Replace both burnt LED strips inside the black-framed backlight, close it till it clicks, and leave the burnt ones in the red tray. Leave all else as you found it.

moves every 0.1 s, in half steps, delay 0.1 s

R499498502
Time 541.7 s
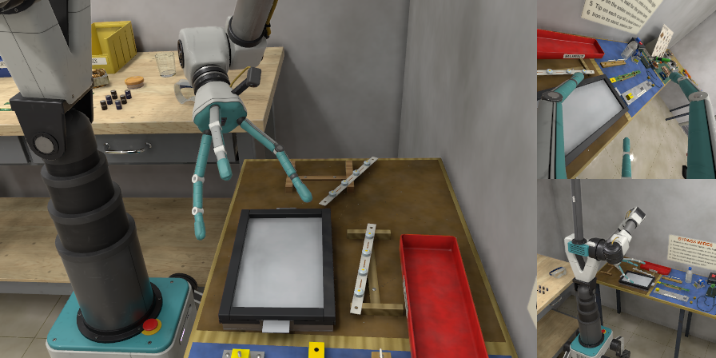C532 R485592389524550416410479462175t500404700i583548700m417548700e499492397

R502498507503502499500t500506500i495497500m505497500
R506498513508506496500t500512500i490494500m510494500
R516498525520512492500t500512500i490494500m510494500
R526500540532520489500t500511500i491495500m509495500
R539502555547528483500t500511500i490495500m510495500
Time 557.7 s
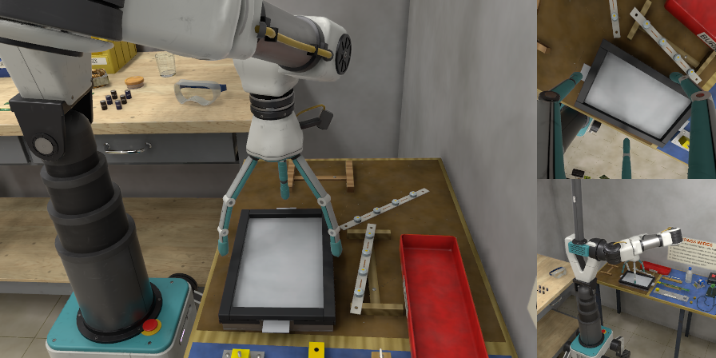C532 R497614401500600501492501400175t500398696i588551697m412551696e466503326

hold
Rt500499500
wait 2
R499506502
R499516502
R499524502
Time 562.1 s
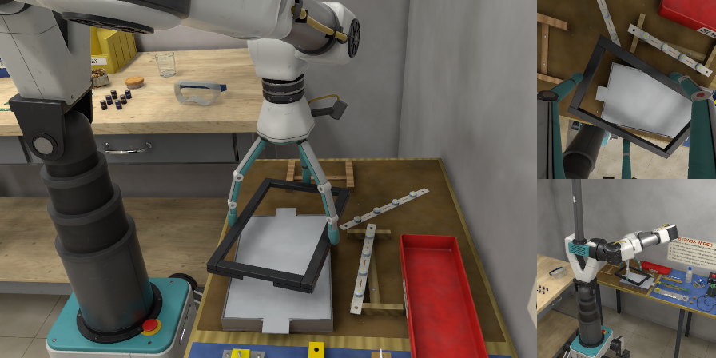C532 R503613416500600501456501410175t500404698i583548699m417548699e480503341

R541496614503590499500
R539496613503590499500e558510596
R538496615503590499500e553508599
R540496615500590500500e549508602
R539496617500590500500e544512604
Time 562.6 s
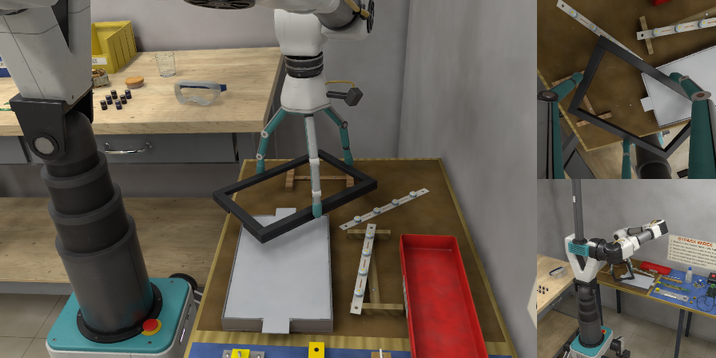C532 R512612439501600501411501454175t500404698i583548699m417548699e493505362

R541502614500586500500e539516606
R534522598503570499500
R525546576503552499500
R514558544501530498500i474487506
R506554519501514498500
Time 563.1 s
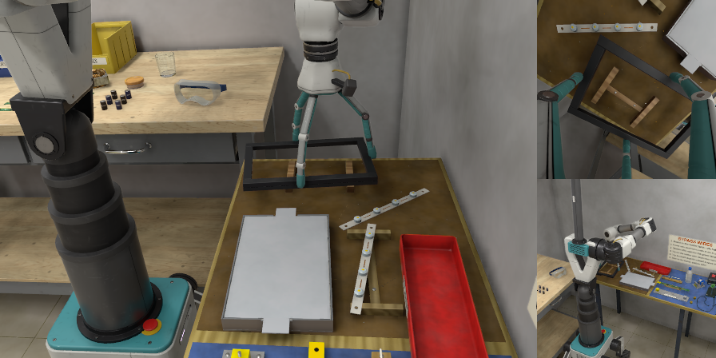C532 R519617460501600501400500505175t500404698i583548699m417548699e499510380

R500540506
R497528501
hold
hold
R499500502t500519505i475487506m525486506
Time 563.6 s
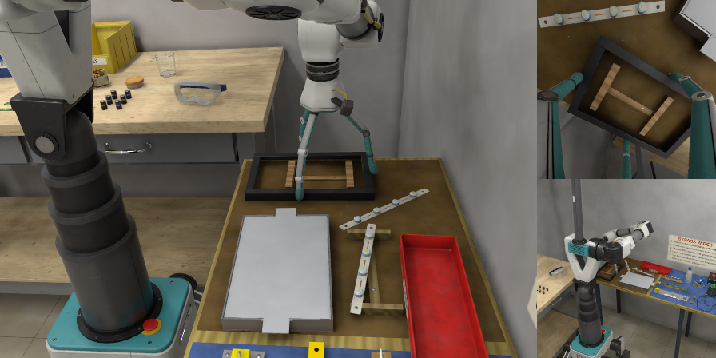C532 R520625461501600502400501509175t500404698i583548698m417548699e499514381

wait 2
Rt500518505i476487506m525486507
Rt500513504i482490505m519489506
Rt500504501i494497502m506496502
Rt500499500i501500500m499500500
Rt500499500i501500500m499500500
Rt500499500i501501500m499501500
Rt500498500i501501500m499501500
Rt500495499i504502499m497502499
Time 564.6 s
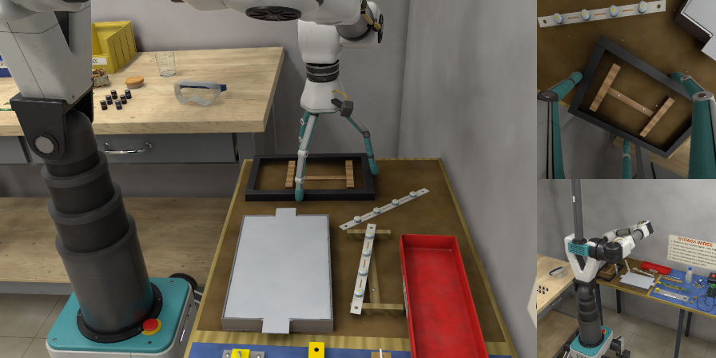C532 R520625461501600501400501509175t500401698i585551698m414550698e499514382

Rt500491496i507503496m493504496
Rt500494496m494503496
Ri503501497m497502497
hold
hold
Rt500501500
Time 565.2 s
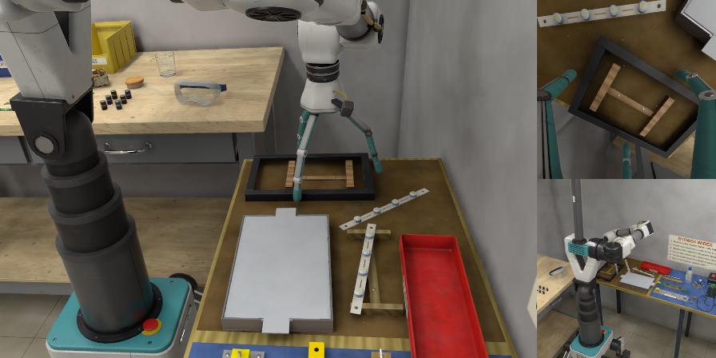C532 R520625461501600502400501508175t500395694i592553694m408553694e499514381

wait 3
R497486501
R498472499t500500501i499499502m502499502
R495446492500494500500t500506505i494496505m506496505
R489430477499482502500t500500501i499499501m501499501
R477438447497458501500t500510503i487493505m512493505
R466460419497436503500t500504502i497498502m503498502
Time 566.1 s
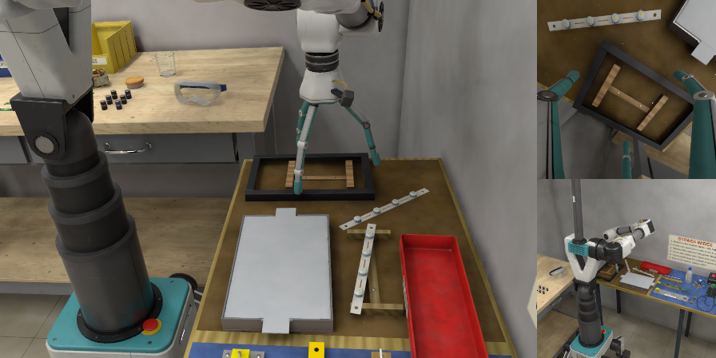C532 R519616459501600502400501503175t500397696i588551696m412551697e498508376

R457484398495418502500t500507503i493496503m507496503e469478407
R453494391497410503500i500500501m500500501e463482405
R453496391497408503500t500501501i500501500m499500500
R455496391494408504500i502501500m498501500
R455496391494408504500t500499500
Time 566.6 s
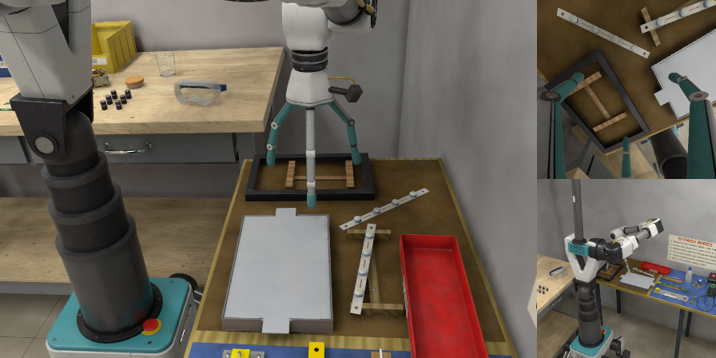C532 R510613437500600500415500447175t500404700i583548700m417548700e490504357

R455496393494406504500
R455496393495408502500
R456496396497410503500
R459498404497420503500e435492422
R464502418497434503500e444490438
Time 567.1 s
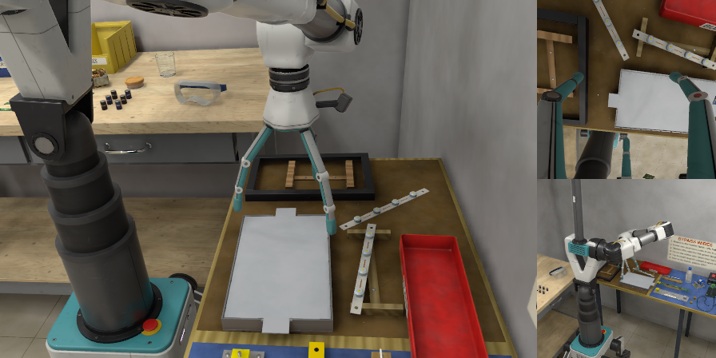C532 R501613414499600496466496406175t500404699i584548700m416548700e478503338

R476512444497454503500e463498461
R484520468497474501500
R494518487
R497510497498496499500
hold
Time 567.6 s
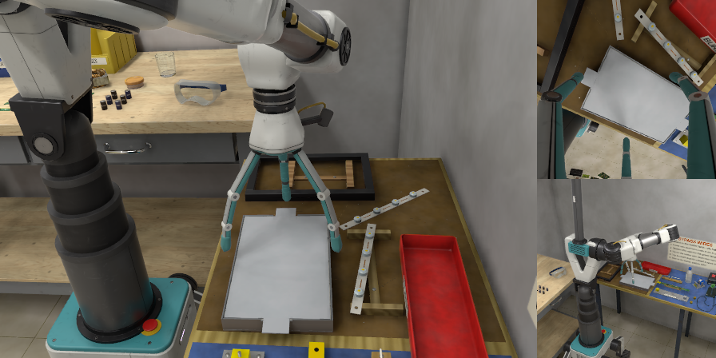C532 R497616404500600495492495400175t500404699i584548700m416548700e473503333

hold
hold
hold
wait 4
R497502503496500500500
R497508503491500501500
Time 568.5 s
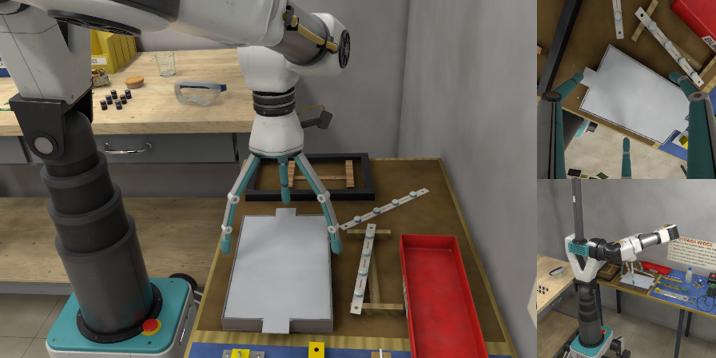C532 R497616404500600494492494400175t500404699i584548700m416548700e474503334

R498514506491500501500
R499516504
R497512501
R497508501
R497506501
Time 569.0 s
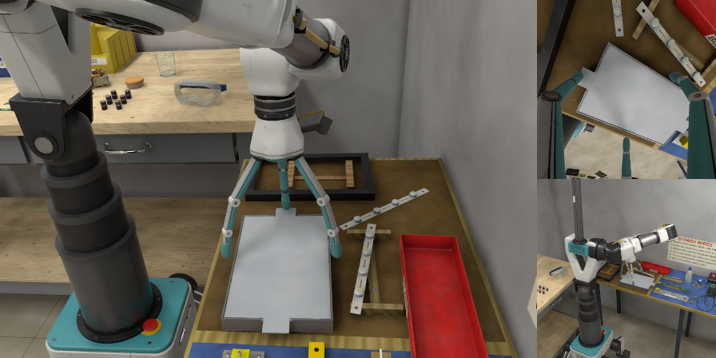C532 R497619404499600491492491401175t500403699i584548700m416548700e476504336

R497506501
R497506501
R497506501t500501501
hold
hold
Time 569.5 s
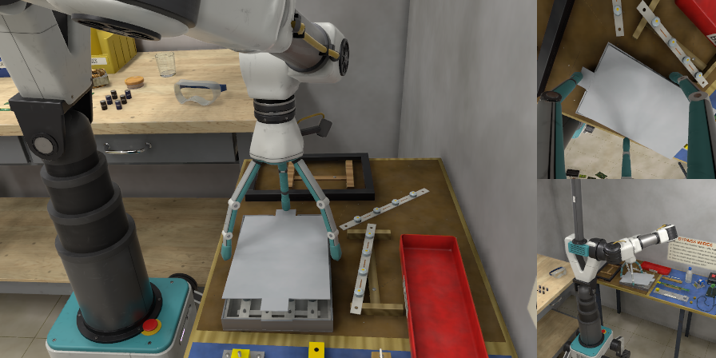C532 R497620404499600491492491401175t500403699i584548700m416548700e476505336

Rt500502501
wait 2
R497500501494500500500
R499498504491500501500t500502500
R499496504491500501500
R499496504491500501500
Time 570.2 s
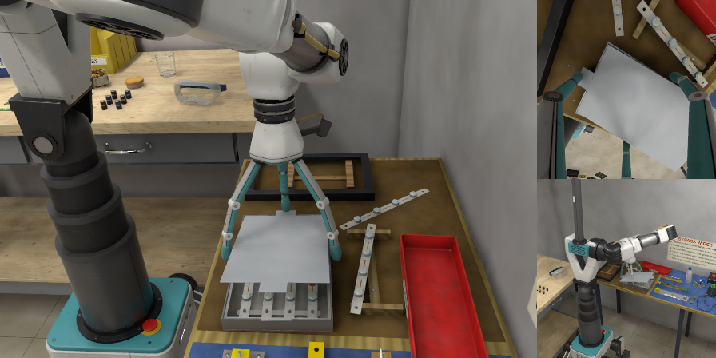C532 R497620405499599490492490401175t500403699i584548700m416548700e477504338

Rt500502501
hold
R497500501496500500500t500503501
hold
hold
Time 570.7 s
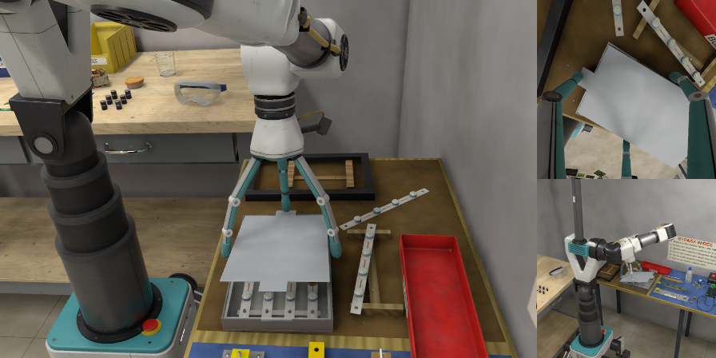C532 R497619405499599487492487401175t500403699i584548700m416548700e478504339

hold
R499500502t500504501i498499500m502499500
Rt500506501i494497500m506497500
R499500504i491495500m509495500
Rt500506501i496498500m503498500
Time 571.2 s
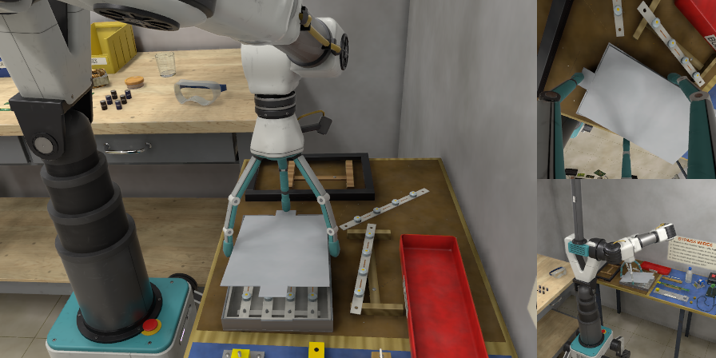C532 R497619405499599487492487401170t500405699i578545700m422545700e479504339

Rt500506501i501501500m499501500
Rt500507500i501501500
Rt500507501
Rt500504502i497498501m503499501
R499498502500500500500t500509503i490494502m510494502
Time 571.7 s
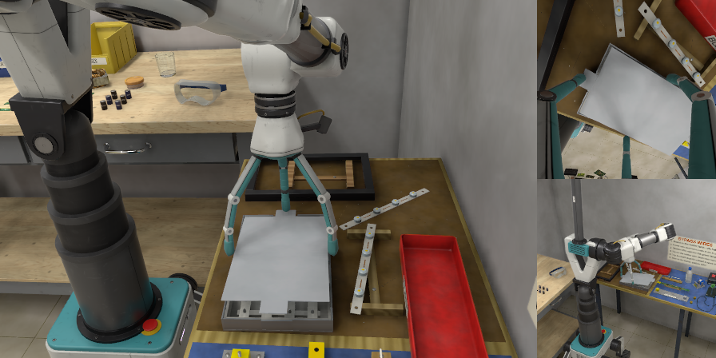C532 R497619405499599487492487401168t500409699i578545699m422545700e479504339

Rt500511503i489493503m511493503
hold
R498502499t500508502i495497501m505497501
Rt500506501i497498500m503498500
Ri498499500
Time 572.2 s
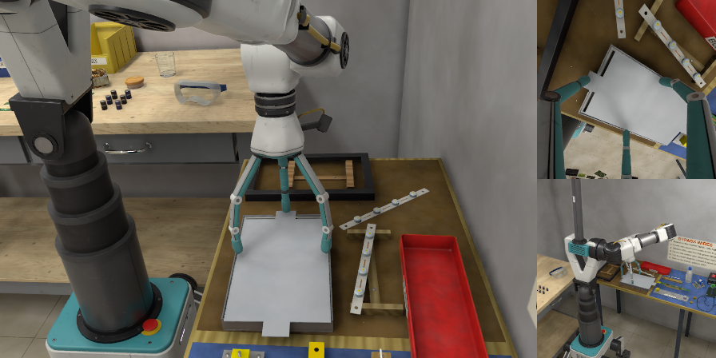C532 R497619406499599489492489401143t500417701i566537702m434538703e478504338

Rt500499500i504503499m496503499
Rt500490499i513508498m487508498
Rt500487499i517510497m483510497
Rt500487499i513508498
Rt500491499
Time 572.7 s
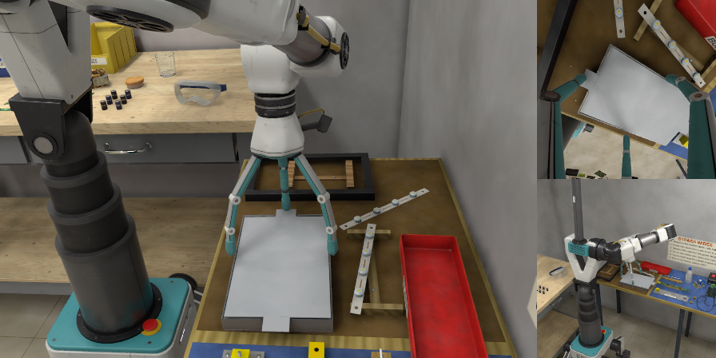C532 R497619405499599489492489401175t500405700i582547700m418547700e478504338

Ri502501500
hold
hold
hold
hold
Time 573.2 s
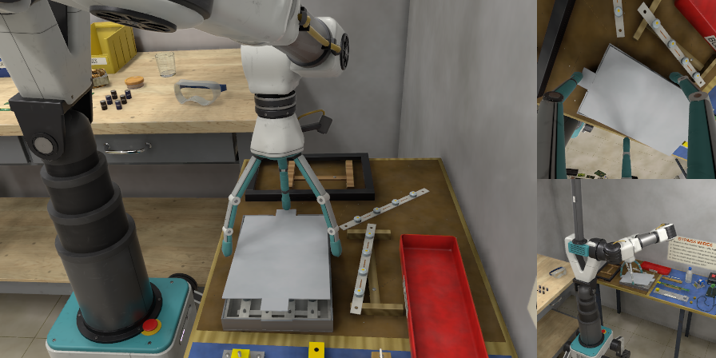C532 R497619405499599488492488401175t500402700i584548700m417548700e478504339

R497500501496500500500
Rt500499499
R497498501
R497496501496500500500
R497494501
R497492501t500501500
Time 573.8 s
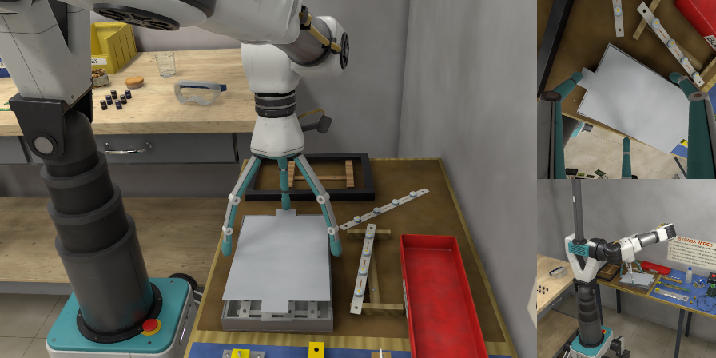C532 R497619405499599487492487401175t500402699i584548700m417548700e479503339

R497486501
R497478501t500501501
R499472502t500501501
R499470504
Rt500501500
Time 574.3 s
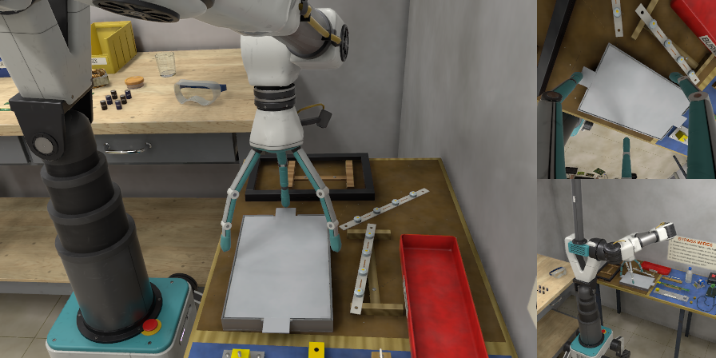C532 R497615405499599486492486401175t500403699i584548700m417548700e478501339

R497488501
hold
hold
hold
R498510499503500499500
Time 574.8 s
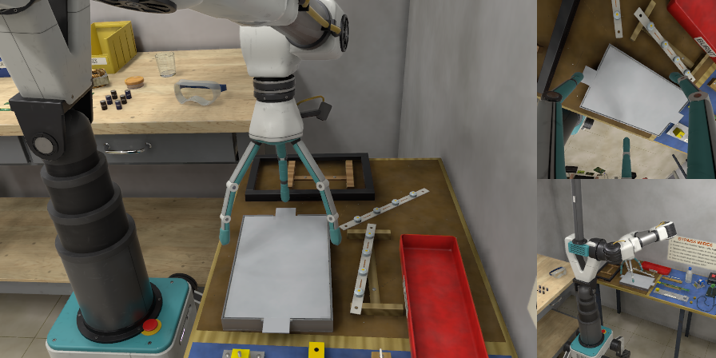C532 R497613405499599486492486401175t500404699i584548700m417548700e478501339

R499520497507500498500
R497528497
R497526497506500500500
R498520499
R500514500
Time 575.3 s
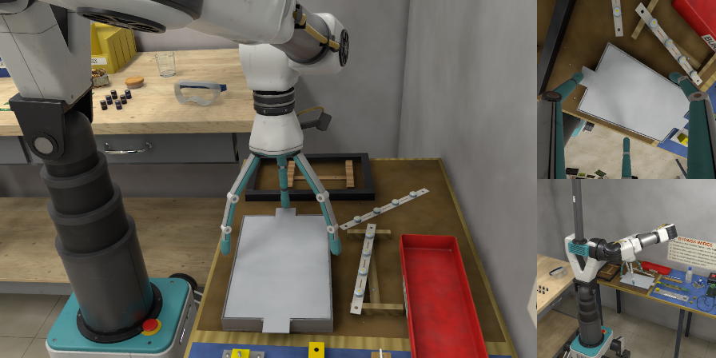C532 R497618404499599489492489401175t500404699i584548700m417548700e477503337

R499508502
R497506501
R497506501
R497506501
hold
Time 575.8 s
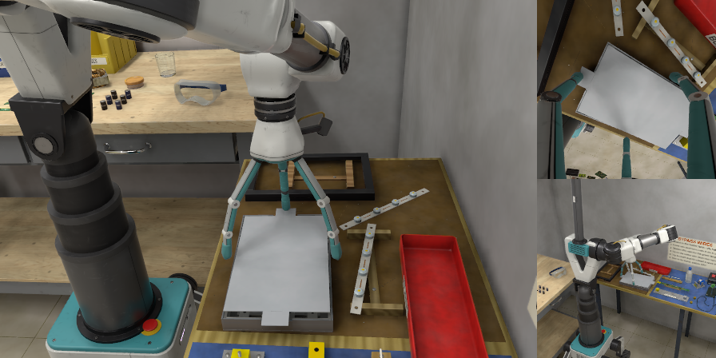C532 R497619404499600491492491401175t500403699i584548700m417548700e476505336

R497504501
hold
Rt500501501
hold
hold
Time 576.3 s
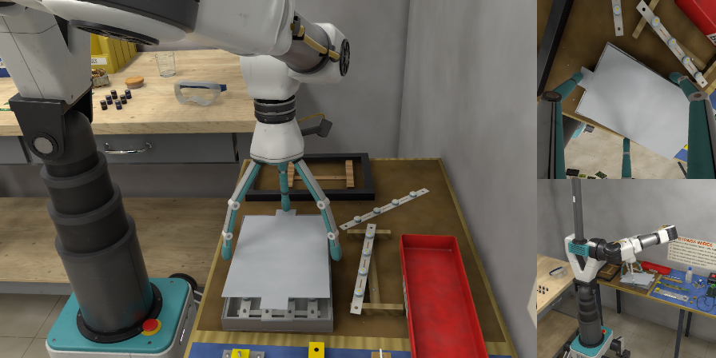C532 R497620404499600491492491401175t500403700i584548700m417548700e476505336

hold
R499502504t500502500i499499500m501499500
R498502506t500507500i494497500m504498500
Rt500511500i491495500m504498500
Rt500506501i496498500m504498500
Rt500507501i497498500m504498500
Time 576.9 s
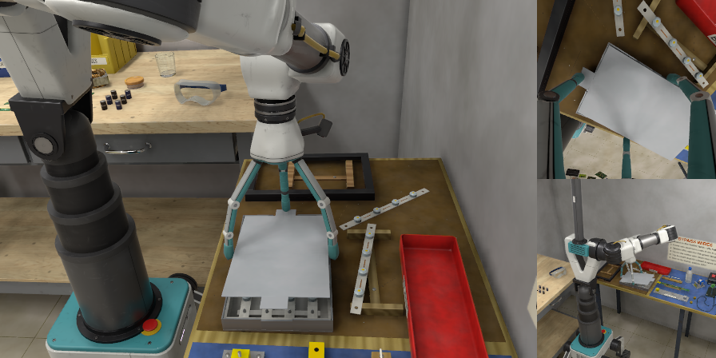C532 R497620405499600491492491401168t500408698i577544700m421546699e476505336

Rt500506502i496498502m504497502
Rt500511503i489494503m509494503
Rm510494503
Ri491495502
Rm510496503
R496500499500500500500
R497494497507500498500
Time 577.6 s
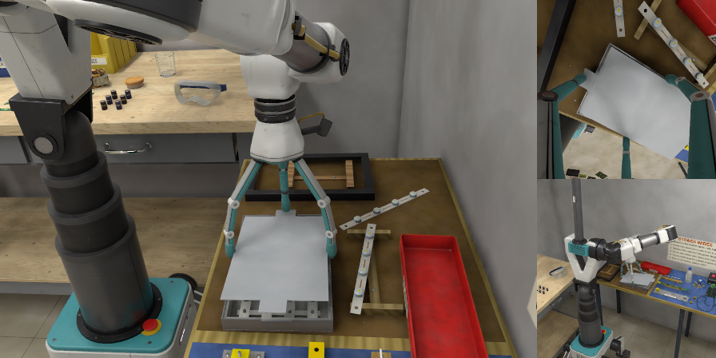C532 R497620405499600491492491401165t500409699i576543700m422544700e476505336

R498486495513500499500
R498476493522500498500i490495502m509495502
R498472493526500499500
R498474495526500499500t500501500e434502443
R497480497520500499500
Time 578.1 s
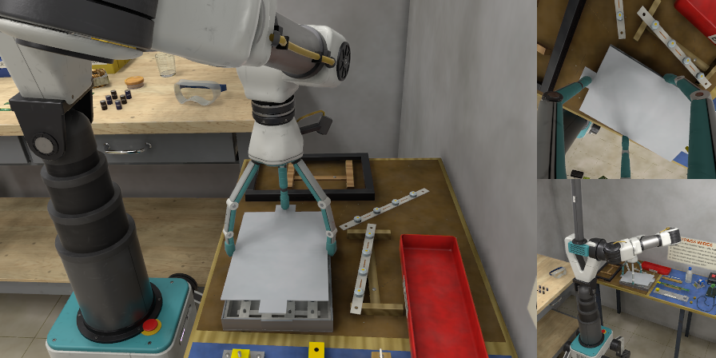C532 R497617404500600505492505400157t500419702i576540700m423541700e465506326

hold
hold
hold
R502498511500506500500
R507496522500512500500
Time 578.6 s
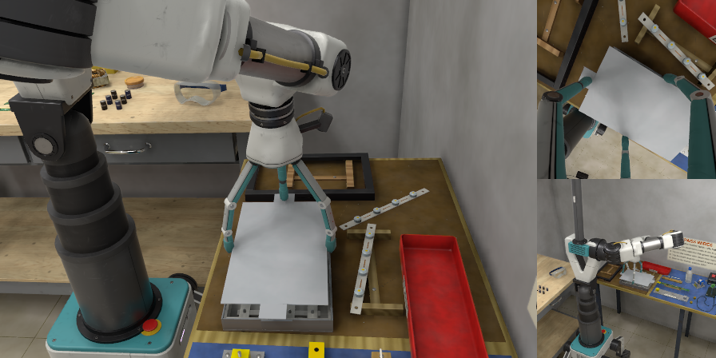C532 R497615404501599511492511401156t500420702i576540700m422541700e462506323

R514496542500526500500
R524496562498540499500
R532496587498556499500
R540496605498568499500e584498583
R544494617500578500500e588498597
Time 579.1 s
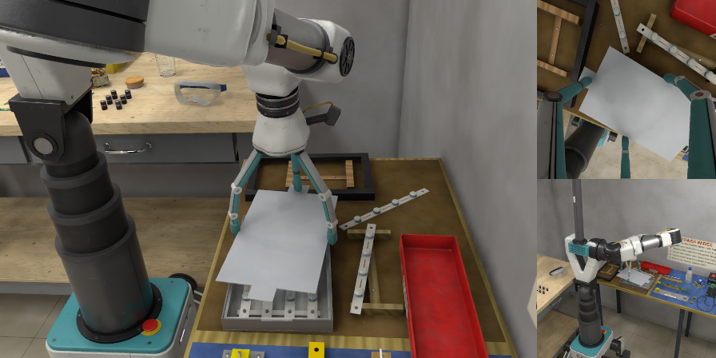C532 R501615413503599511472511405156t500420702i576540700m422541700e470506330

R547494620500584500500e585498604
R548494623500588500500e579504613
R548494623500590500500e573506619
R547494625500590500500e565508623
R547494625500590500500e557510626
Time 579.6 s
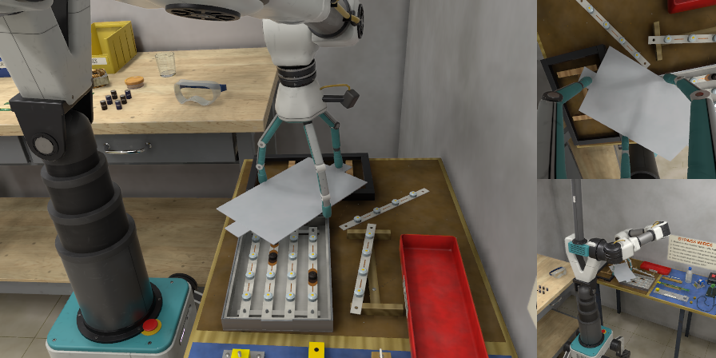C532 R512614440508600506420510441156t500420702i575540700m422541700e491506358

R547494625500588500500
R548498623500584500500
R542510610498572499500
R535524590498558499500
R521536557501538498500
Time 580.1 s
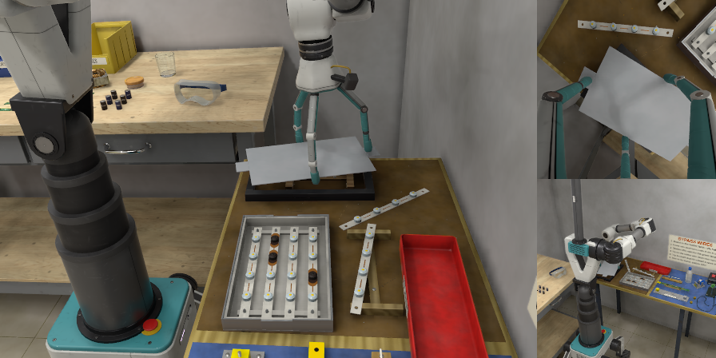C532 R523615464509600500400509496156t500420702i575540700m422541700e500510385

R508542529
R502536507
R497526501
R499514502
hold
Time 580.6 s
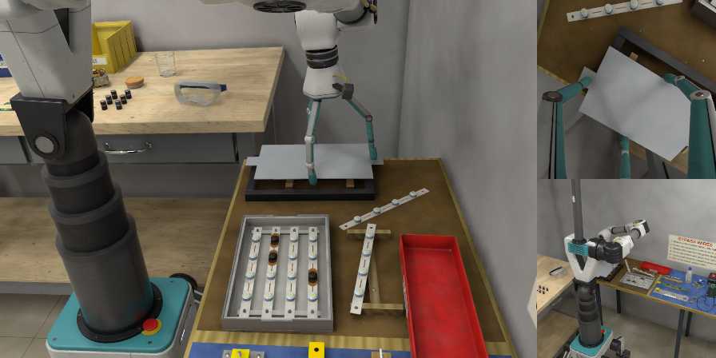C532 R525622469509600500401509509156t500420702i575540700m422541700e501515389

hold
R497498501
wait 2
Rt500498500i493499502m508499502
Rt500491499i500503501m501503501
Rt500484497i508508499m494507499
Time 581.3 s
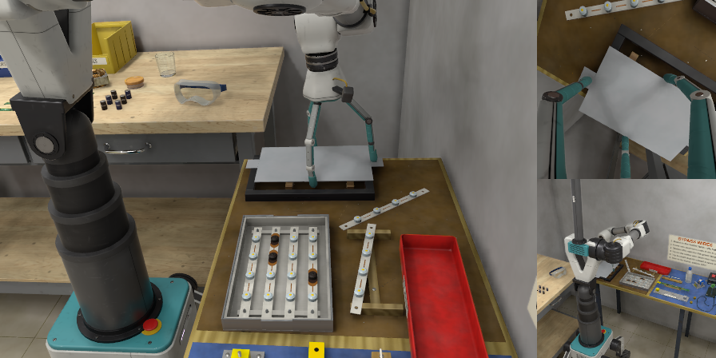C532 R525623469510600500401510509160t500416701i576541700m422542700e501515389

Rt500484496i510509497m492507497
Rm492505497
Rm496502498
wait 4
R499488502
R499474502
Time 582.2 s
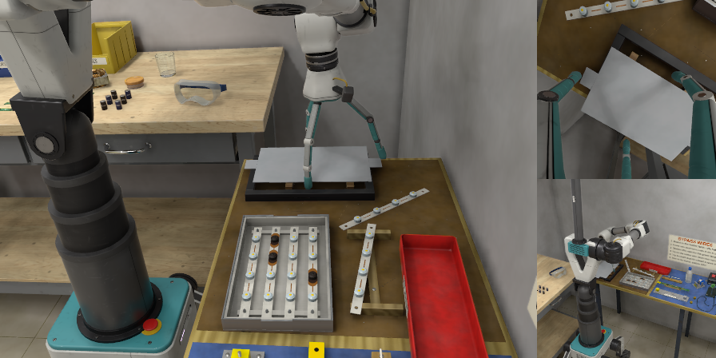C532 R525623469510600500401509509175t500400698i586550697m414550698e501515389

R498446499
R496428492t500502501i499499501m501499501
R489428460499500502500t500507502i494496502m506497502e492452454
R480446422t500511502i490494502m510495502
R475470390t500510501m509495501
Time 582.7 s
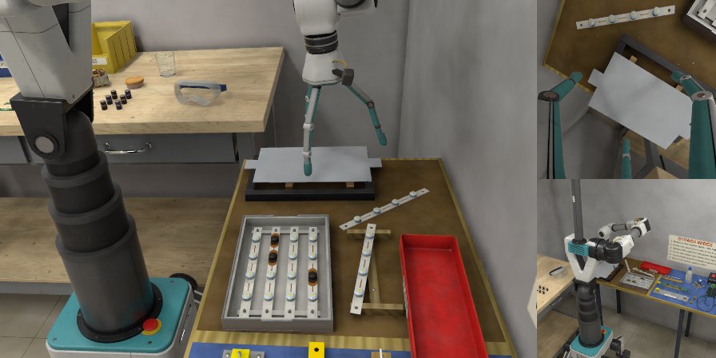C532 R524612465509600500401509509175t500405699i583547699m417548699e499507382

R470488375499500502500t500511500i491495500m509495500
R467498372499500504500t500511500i490494500m510494500
R467502370t500512500i490494500m510494500
R467502370499500504500t500512500i490494500m510494500e444492381
R467502370t500511500i490494500m510494500e438492387
